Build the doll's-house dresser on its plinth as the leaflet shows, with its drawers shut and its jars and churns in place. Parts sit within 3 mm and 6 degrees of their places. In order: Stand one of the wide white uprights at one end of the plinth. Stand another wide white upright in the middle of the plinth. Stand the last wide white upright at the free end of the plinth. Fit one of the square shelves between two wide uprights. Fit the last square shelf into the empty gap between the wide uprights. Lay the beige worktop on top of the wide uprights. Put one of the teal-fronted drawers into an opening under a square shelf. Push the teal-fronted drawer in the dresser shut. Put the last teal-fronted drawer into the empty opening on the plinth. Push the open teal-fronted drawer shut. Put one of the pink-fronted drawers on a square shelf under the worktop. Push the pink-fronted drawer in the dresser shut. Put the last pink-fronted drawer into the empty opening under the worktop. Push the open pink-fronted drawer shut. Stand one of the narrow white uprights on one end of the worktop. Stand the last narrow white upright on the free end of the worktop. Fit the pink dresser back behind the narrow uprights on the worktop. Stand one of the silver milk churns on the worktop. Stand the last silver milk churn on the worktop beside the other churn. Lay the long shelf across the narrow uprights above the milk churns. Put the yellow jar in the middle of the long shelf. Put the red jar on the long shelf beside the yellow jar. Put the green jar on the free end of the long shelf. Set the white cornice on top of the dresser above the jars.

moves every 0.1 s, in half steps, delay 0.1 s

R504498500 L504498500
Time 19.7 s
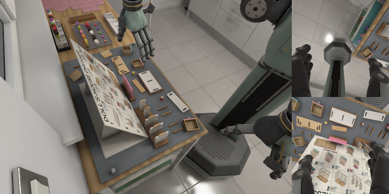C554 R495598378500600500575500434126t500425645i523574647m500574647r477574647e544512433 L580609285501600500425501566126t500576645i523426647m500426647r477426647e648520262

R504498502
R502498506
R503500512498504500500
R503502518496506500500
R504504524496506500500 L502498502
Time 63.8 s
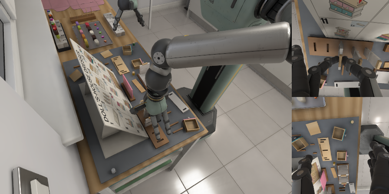C554 R485618449500600500589500546126t500425645i523574647m500574647r477574647e502519517 L516646329500600500453500588001t500510644i523411640m500491646r477410639e580540311

L524452514
L541446525
L550454534r500502501
L549470545r500502501
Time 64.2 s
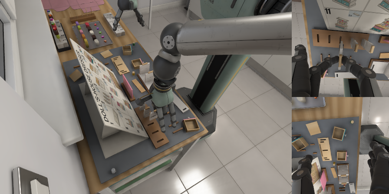C554 R485618449500600500589500546126t500425645i523574647m500574647r477574647e502519517 L522636333500600500453500588001t500510644i523416643m500491646r477415642e585535310

L534486557
L514496572r500502501
L500502589e452494530
L493506604e438494540
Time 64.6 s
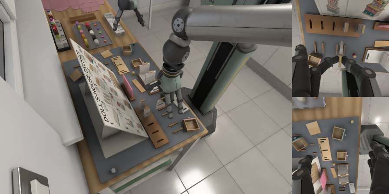C554 R485618449500600500589500546126t500425645i523574647m500574647r477574647e502519517 L528634347500600500453500588001t500510644i523416643m500491646r477417643e586533310

L491510609r500502501
L488514606
L488516592
L490520575
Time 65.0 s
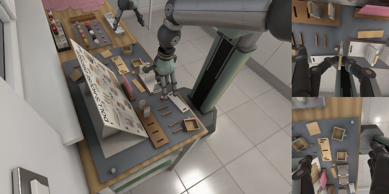C554 R485618449500600500589500546126t500425645i523574647m500574647r477574647e502519517 L525637369500600499453501588001t500510644i523416643m500491646r477418644e572533319

L495526547
L498528521
L502516505
hold
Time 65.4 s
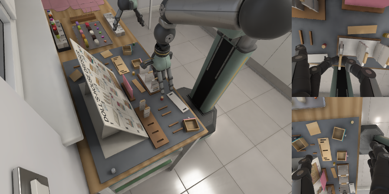C554 R485618449500600500589500546126t500425645i523574647m500574647r477574647e502519517 L523642378501600499453501588001t500510644i523416643m500491646r477418644e564537326

hold
L503500499
hold
L500506500498500499500
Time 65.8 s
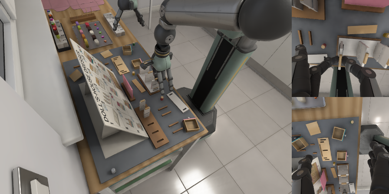C554 R485618449500600500589500546126t500425645i523574647m500574647r477574647e502519517 L524642378500600499453501588001t500510644i523416643m500491646r477418644e564537326

L500512500495502497500
L502512501
L502510501498500499500
L503510499
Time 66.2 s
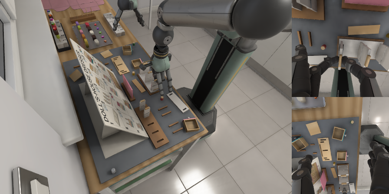C554 R485618449500600500589500546126t500425645i523574647m500574647r477574647e502519517 L523645378502600497454504589001t500510644i523416643m500491646r477418644e561538328

L503512499
hold
hold
hold
hold
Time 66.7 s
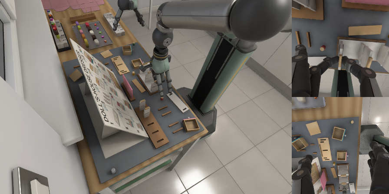C554 R485618449500600500589500546126t500425645i523574647m500574647r477574647e502519517 L523647378502600497454504589001t500510644i523416643m500491646r477418644e561540328

Ri500505498r500505498
Ri500514493r500514493
Ri500523487r500523487
hold
Ri500513491r500513491
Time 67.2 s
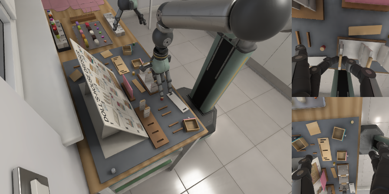C554 R485618449500600500589500546126t500425645i523589639m500574647r477589639e502519517 L523647378502600497454504589001t500510644i523416643m500491646r477418644e561540328

Ri500510492r500510492
hold
hold
R496504498501506498500t500502500m500499500 Lt500493497i500496498m500511495r500501500
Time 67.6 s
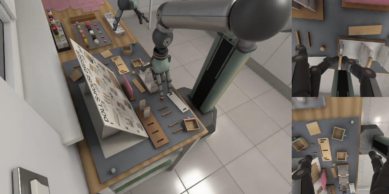C554 R485618449500600500589500546126t500424645i523602630m500574647r477602630e502519517 L523647378502600497454504589001t500510644i523416643m500491646r477418644e561540328

R487514498502516496500t500505500m500495500 Lt500498499i500499499m500504499
R479524496504526497500t500508500m500492500 Lt500501500i500501500m500499500r500499500
R473530496504534496500t500510500m500490500 Li500501501r500499500
R467536495507540495500t500511500m500489500e472536471 Lt500501500m500499500
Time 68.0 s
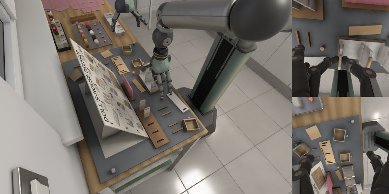C554 R481622449503600501594497533119t500430645i523602629m500567647r477602629e500521514 L523647378502600497454504589003t500511644i523416643m500490646r477418644e561540328

R460542496509546495500t500509500m500489500e469546464 Lt500501500
R460544496508548497500t500507499m500489499e473538460 Lt500504500i500498499m500497500r500497498
R461544494508548497500t500506499m500489499 L503496499t500505500i500497498m500496500
R461544494510546498500t500506500m500489500 L503480499
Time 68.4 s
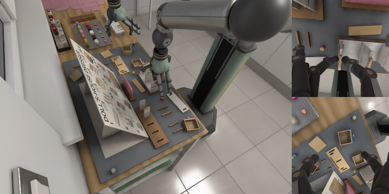C554 R472631448508600506600492499096t500440645i523602629m500554647r477602629e494529507 L523647378502600497454504589007t500513644i523414642m500488646r477417643e561540328

R460544496510548498500t500507500m500489497 L503462499i500493495m500497500r500490494e507472504
R461542494512548499500t500508500m500494500 L503452499i500487491r500487491
R461542494512548499500t500509499m500495496 L506454496500496500500t500502500r500488491
R459544493512546499500t500509499m500496496 L514464476499478502500t500501501i500492494r500490492
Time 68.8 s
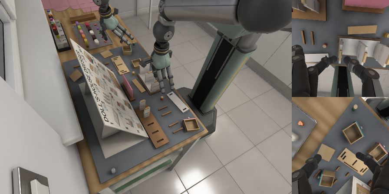C554 R463641447513599510592491462078t500447645i523602629m500543645r477602629e490536497 L523639378502600497453503588014t500516644i523409638m500485646r477407637e563535328

R458544495513546500500t500509496 L525470454499458502500i500496497r500493494
R461542494513546500500t500503499m500496500 L535468435501438503500i500496497r500495496
R465540494513542502500t500509501i500496503m500484496r500496503 L542464420501424503500e574490441
R471536495512534504500t500502497i500501500m500501499r500501500 L544464415502418501500i500496496m500499501r500498499e582472451
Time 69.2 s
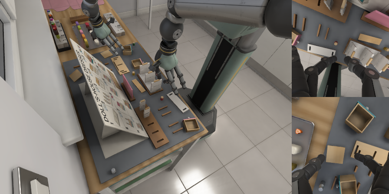C554 R453651446519597514573495432065t500455643i523602629m500538642r477602629e487546485 L529632367501600497425502566015t500517645i523403634m500485646r477399630e572532321

R479530496508526502500t500506500i500500501m500496499r500500501 L546462416502418501500i500496496e587476456
R489524499504514502500t500513497i500497503m500490497r500497503 L546460416501418503500e589492455
R496518503502506501500t500499497i500501500m500505500r500501500 L546462416500418500500e587490465
R501510503t500498497 L544464417500418500500e584484475
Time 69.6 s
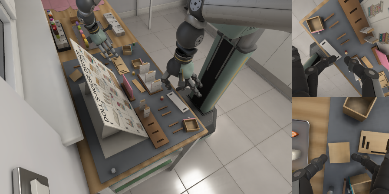C554 R449658445521597516561500421047t500464642i523600631m500529639r477600631e487554476 L538624349500600499400500510016t500517645i523403634m500484647r477397629e592528309

L541464422500422500500i500496497e578494478
R502498501 L533470438500438500500e558504482
Rt500498499 L524480456500458500500e537506489
L512490479500478500500i500496496
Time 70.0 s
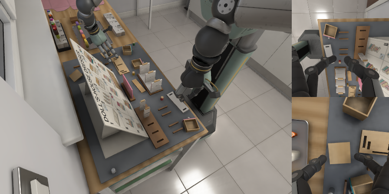C554 R449658445521596516561500421061t500460640i523602629m500538640r477602629e487555475 L546617333500600500409500459016t500517645i523401633m500484647r477397629e610527304

hold
Li500496497
L501498503
R503500504
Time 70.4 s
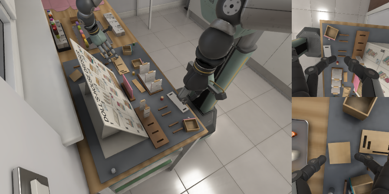C554 R449659445521596516561500421062t500459639i523602629m500539640r477603629e487555475 L547617332500600500412500453016t500517645i523400631m500484647r477397629e613527303

R503510504499502502500
R502522505498502504500
R502524505
R501518503
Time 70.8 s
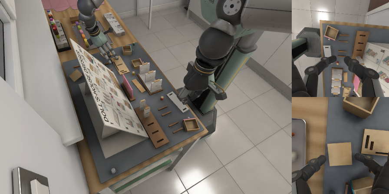C554 R449662445520597515560500420062t500459639i523603629m500539640r477603629e487557476 L547617332500600500412500453016t500517645i523397629m500484647r477397629e613527303

R502508501
hold
Rm500501501
hold
R502502501t500502497m500499498
R502506501t500505493m500496493
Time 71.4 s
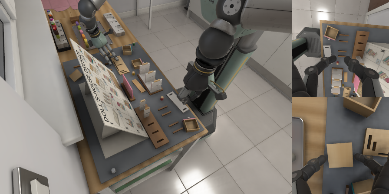C554 R449664445520597515560500420062t500459639i523603629m500538640r477603629e487558476 L547617332500600500412500453016t500517645i523397629m500484647r477397629e612527303

R501510503
R501512503t500502499m500495493
R503510499t500499503m500495496
Rm500494497
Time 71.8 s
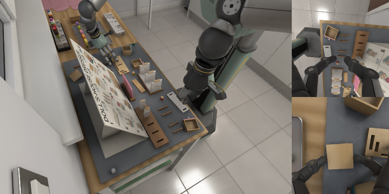C554 R449665446520597515560500420056t500461634i523603629m500535633r477603629e487559476 L547617332500600500411500453016t500517645i523397629m500484647r477397629e612527303

R504506500498500499500m500495499
R504502500t500500503m500495500
R504496500m500495500
R504490502m500495500
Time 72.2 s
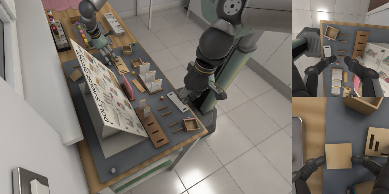C554 R449665445519597515560501420052t500458636i523603629m500529631r477603629e487559476 L547617332500600500412500453016t500517645i523397629m500484647r477397629e612527303

R504484502t500504500m500499500
Rt500510494i500498502m500496498r500498502
Rt500512492i500494505m500492496r500494505
R504498502t500511492m500491496r500494505
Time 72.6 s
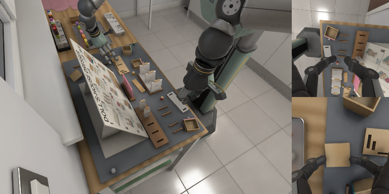C554 R449663445520597515560500420047t500461637i523602629m500526631r477603629e486558477 L547617332500600500412500453016t500517645i523397629m500484647r477397629e612527303

Rt500500497i500502499m500500501r500501499
Rt500500498m500500503
Rt500501499m500498503
Rt500502499
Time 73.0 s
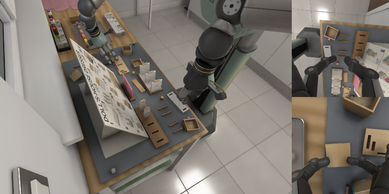C554 R449663445520597515560500420035t500468630i523601631m500521629r477600631e486558477 L547617332500600500412500453016t500517645i523397629m500484647r477397629e612527303

Rm500495500
Rt500504500m500495500
Rt500507500m500495500
Rt500507500m500495500
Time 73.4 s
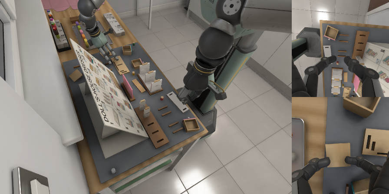C554 R449663445520597515560500420028t500470629i523602629m500516631r477602630e486558477 L547617332500600500411500453016t500517645i523397629m500484647r477397629e612527303

Rt500507500m500495500
Rt500506500m500495500
Rt500505500m500495500
Rt500505499m500495500
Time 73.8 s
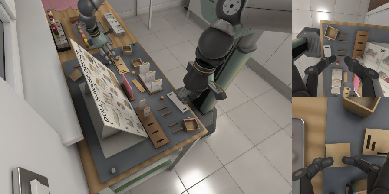C554 R449663445520597515560500420015t500477630i523602629m500510631r477602630e486558477 L547617332500600500412500453016t500517645i523397629m500484647r477397629e612527303

Rt500506499m500495500
Rt500506499
Rt500505500
R502496501t500505500
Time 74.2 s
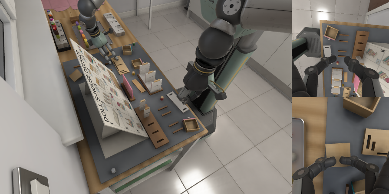C554 R449663445520597515560500420004t500483629i523602629m500505631r477602630e486558477 L547617332500600500412500453016t500517645i523397629m500484647r477397629e612527303

R505482498500496500500t500505500
R515466492497488501500t500505500
R531450478495474502500t500505500
R548440466495458502500t500505500e506442505
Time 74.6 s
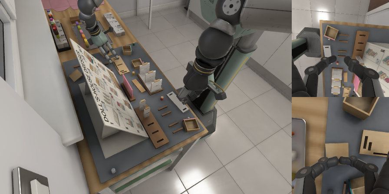C554 R450659444519597515563499423000t500488629i523602629m500504631r477602630e486555478 L547617332500600500412500453016t500517645i523397629m500484647r477397629e612527303

R558432455495450502500t500501499m500499499
R563434449496448500500t500502498i500497502m500496498r500498502
R566442443497448501500i500494505r500495504
R570450439497450501500i500494505r500494505
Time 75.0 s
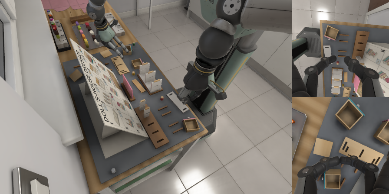C554 R462646435512598516586498449000t500490629i523602630m500505631r477602630e488542480 L547617332500600500412500453016t500517645i523397629m500484647r477397629e613527303

R573462438500456500500i500495504r500494505
R578470434500458500500i500494504r500494504e519470444
R578476432502460501500i500495504r500495504
R578478432502460501500i500496503
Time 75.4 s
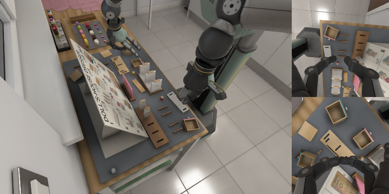C554 R477637421504598518598499482000t500490629i523595635m500504631r477595635e492533472 L547617332500600500412500453016t500517645i523397629m500484647r477397629e612527303

R578484432502460501500r500498502
R579490430502462501500t500501499m500497498e537480420
R580498433504466502500r500500499e550474413
R581504435504466502500r500502498e552484414
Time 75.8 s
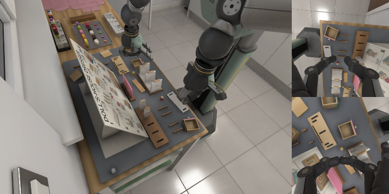C554 R494634405497598521599500512000t500490629i523591638m500504631r477592638e498529456 L547617331500600500412500453016t500517645i523397629m500484647r477397629e612527303

R581508435504468502500r500501499
R578512436502470501500r500499500
R570516445503474499500
R557516457503480499500m500498499r500498501
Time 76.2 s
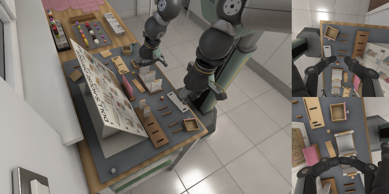C554 R512636391490597522593501536000t500490629i523591638m500504630r477592637e509528438 L547617331500600500412500453016t500517645i523397629m500484647r477397629e612527303

R535520475502488501500
R516524490500494500500
R504516500
hold
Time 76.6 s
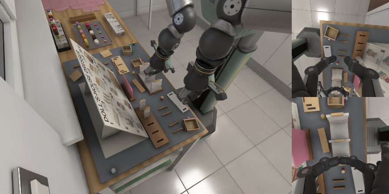C554 R520640384488597523589500546000t500490629i523591638m500504630r477591638e515531429 L547617331500600500412500453016t500517645i523397629m500484647r477397629e612527303

hold
Rt500501499
hold
hold
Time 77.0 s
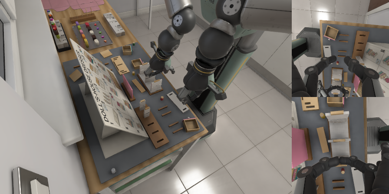C554 R520641384488597523589500546000t500490629i523591638m500504630r477591638e515532429 L547617331500600500411500453016t500517645i523397629m500484647r477397629e612527303

hold
R498500504
hold
hold
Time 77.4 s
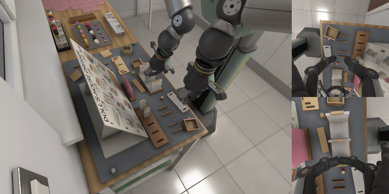C554 R520641384488597523589500546000t500490629i523591638m500504630r477591638e515532429 L547617331500600500412500453016t500517645i523397629m500484647r477397629e612527303

hold
R504496504501500512500
R507494504500500522500
R510494503499498524500
R510496503500498522500
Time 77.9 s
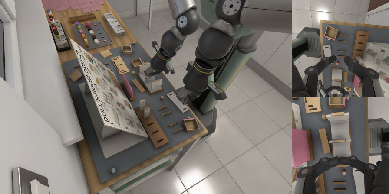C554 R520641384481595523589507546000t500490629i523591638m500504630r477591638e518531427 L547617331500600500412500453016t500517645i523397629m500484647r477397629e612527303

R505496503500500513500
hold
hold
R501500503500500500500
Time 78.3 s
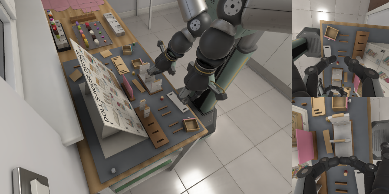C554 R521640384471593523587516546000t500490629i523591638m500504630r477591638e522530424 L547617331500600500412500453016t500517645i523397629m500484647r477397629e612527303

R500498504t500501499m500499499
R488490519499498497500t500494502i500502498m500507503r500503498
R470480534496496494500t500480508i500508494m500523508r500507495
R447476554495494491500t500474510i500511492m500534510r500509494e448468568
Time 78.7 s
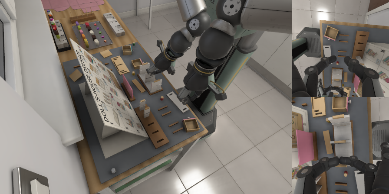C554 R520640385471593523587515547000t500489629i523591638m500505631r477591638e520530426 L547617331500600500412500453016t500517645i523397629m500484647r477397629e612527303

R430476570495492488500t500474507m500530507r500508494e440464589
R419484578493492488500i500505496m500519503r500507495
R415494576495492488500i500502498
R415504572496494489500
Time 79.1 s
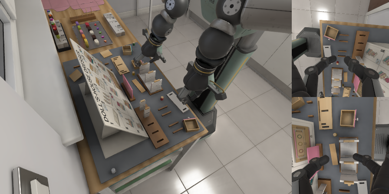C554 R505635399478596517586511551056t500464638i523602630m500537640r477600631e508523444 L547617332500600500411500453016t500517645i523397629m500484647r477397629e612527303

R413508571495494491500t500499500m500501500
R414512574493494492500e454524598
R414512574493494492500t500500501e453540604
R413516575495494493500e461546597
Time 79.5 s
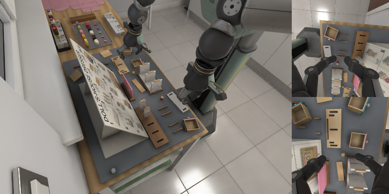C554 R487637413484598513583506555063t500459638i523602629m500540641r477603629e497524466 L547617331500600500412500453016t500517645i523397629m500484647r477397629e612527303

R416520575495496491500e472540589
R422526573494494490500e478546581
R423530574493494492500e481556580
R424538576493494492500e486558573
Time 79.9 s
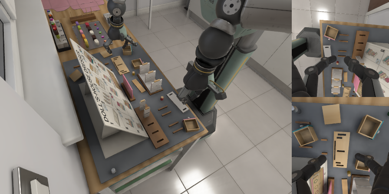C554 R468642429491599508581503558063t500459639i523603629m500540641r477603629e490534486 L547617332500600500411500453016t500517645i523397629m500484647r477397629e612527303

R430542574493494492500e490560560
R434542570493494492500e494554544
R442540563495494493500e497542530
R464536540496496496500e496536512
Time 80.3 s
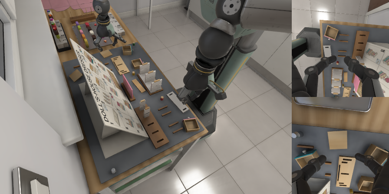C554 R452651445498600502579500561063t500459639i523603629m500540641r477603629e488546500 L547617332500600500412500453016t500517645i523397629m500484647r477397629e612527303

R483530521e496536507
R495516506
R501504503
hold
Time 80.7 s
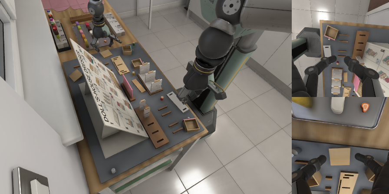C554 R447658451500600500578500563063t500459639i523603629m500540641r477603629e487552503 L547617332500600500412500453016t500517645i523397629m500484647r477397629e612527303

hold
hold
hold
R503498499
R504498497
